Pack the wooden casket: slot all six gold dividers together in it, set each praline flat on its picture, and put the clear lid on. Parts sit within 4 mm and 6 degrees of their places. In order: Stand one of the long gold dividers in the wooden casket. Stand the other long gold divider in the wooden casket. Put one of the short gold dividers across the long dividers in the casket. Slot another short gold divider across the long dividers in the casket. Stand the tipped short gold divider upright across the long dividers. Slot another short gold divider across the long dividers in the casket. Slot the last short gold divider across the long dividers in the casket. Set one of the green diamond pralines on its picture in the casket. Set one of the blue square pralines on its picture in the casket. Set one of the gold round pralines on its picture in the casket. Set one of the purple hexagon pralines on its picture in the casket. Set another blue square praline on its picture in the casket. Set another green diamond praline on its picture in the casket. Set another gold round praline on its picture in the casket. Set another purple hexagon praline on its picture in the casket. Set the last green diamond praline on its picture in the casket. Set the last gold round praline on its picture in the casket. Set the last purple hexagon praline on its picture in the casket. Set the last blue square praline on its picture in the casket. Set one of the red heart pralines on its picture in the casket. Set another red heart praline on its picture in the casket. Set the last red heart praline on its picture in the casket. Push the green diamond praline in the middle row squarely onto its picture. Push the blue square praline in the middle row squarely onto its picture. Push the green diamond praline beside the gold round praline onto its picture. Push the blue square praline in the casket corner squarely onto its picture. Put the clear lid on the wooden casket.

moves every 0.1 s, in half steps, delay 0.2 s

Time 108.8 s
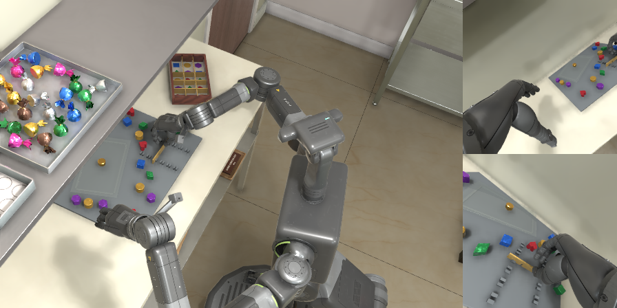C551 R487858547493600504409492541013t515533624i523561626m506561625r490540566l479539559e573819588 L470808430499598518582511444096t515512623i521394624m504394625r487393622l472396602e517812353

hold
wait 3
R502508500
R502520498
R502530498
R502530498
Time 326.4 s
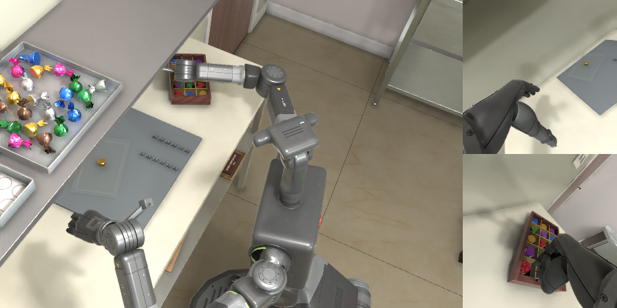C551 R502858617500600501511498599000t521544580i517548624m506544575r490540566l478539560e578816589 L453808425499598518582511444096t515512623i521394624m504394625r487393622l472396602e500812347

hold
hold
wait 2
R510494501500494500500
R522492502502486500500
R539492506502474500500
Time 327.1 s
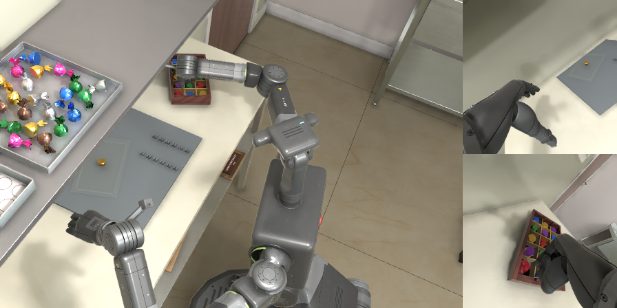C551 R503858618500600500508500600000t521544580i517548624m506544575r490540566l478539560e579816589 L453808425499598518582511444096t515512623i521394624m504394625r487393622l472396602e500812347

R549494507500466500500
R547498508500468500500
R535500505500478500500
R516500500500488500500
hold
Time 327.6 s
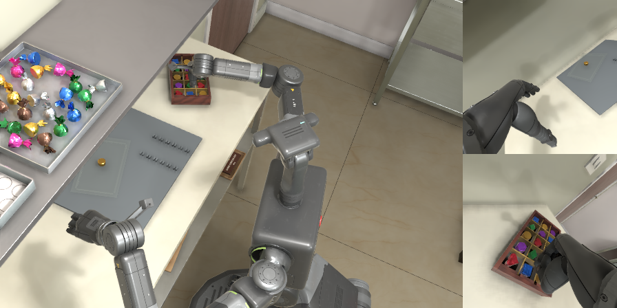C551 R512857619500600500486500599000t521544580i517548624m506544575r490540566l478539560e594816590 L453808425499598518582511444096t515512623i521394624m504394625r487393622l472396602e500812347

R502498498
hold
hold
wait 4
R500498500504500500500
R498498502510502501500
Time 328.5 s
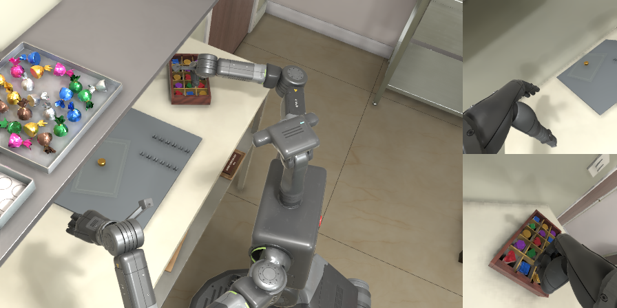C551 R512857619500600500485500599000t521544580i517548624m506544575r490540566l478539560e596816590 L453808425499598518582511444096t515512623i521394624m504394625r487393622l472396602e500812347

R497498506518502502500
R495496511526502504500
R493498515537502505500
R492498517543504506500
R492502517541504506500
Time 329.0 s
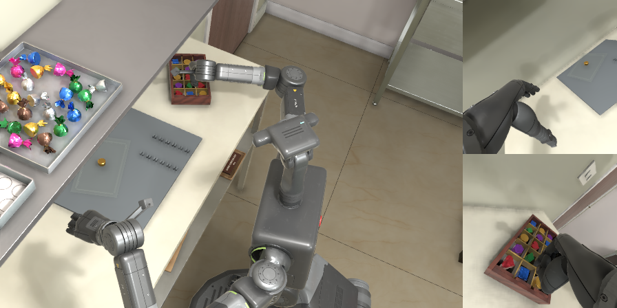C551 R511857623498598521487479597000t521544580i517548624m506544575r490540566l478539560e595817590 L453808425499598518582511444096t515512623i521394624m504394625r487393622l472396602e500812347

R494504517537504505500
R495512513526502504500
R497520506518502502500
R498522502510502501500
R500518500
